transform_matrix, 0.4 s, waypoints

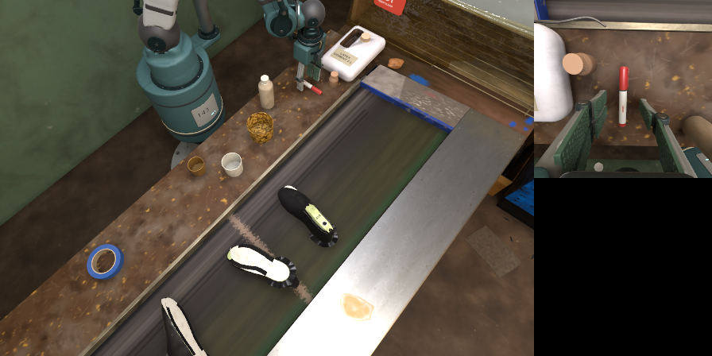R 389 355 36, -2 0 -100, 0 -100 0, 70. Camera 954 -373 1040, -34 27 -90, 73 68 -8
matrix: 1.000 0.001 -0.024 0.389 0.001 -1.000 0.002 0.355 -0.024 -0.002 -1.000 0.036; gripper: 0.070

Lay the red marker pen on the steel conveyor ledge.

matrix: 1.000 0.001 0.000 0.390 0.001 -1.000 -0.001 0.354 0.000 0.001 -1.000 0.027; gripper: 0.030
